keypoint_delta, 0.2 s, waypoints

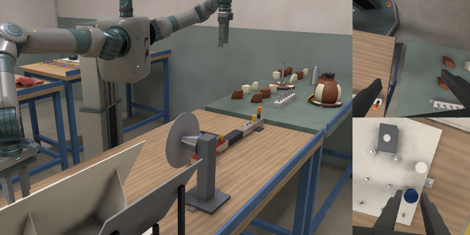R -469 596 925, -1 100 0, -47 0 -88, 40. L 257 278 2000, 0 100 0, 31 0 95, 128. Base. Camera 648, 0 33 94, 100 1 0

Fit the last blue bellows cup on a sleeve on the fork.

R501516500499501501500501500 L500500500500500500500500500 B500500500
